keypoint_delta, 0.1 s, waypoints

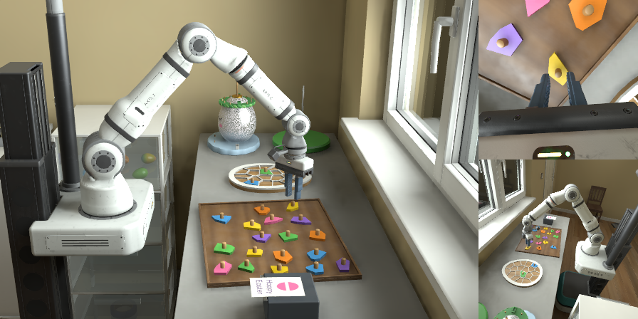R 166 752 1709, 0 100 0, -71 0 71, 25. Camera 809, 0 35 94, 100 0 0

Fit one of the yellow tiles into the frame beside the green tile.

R500510500500500500500500500
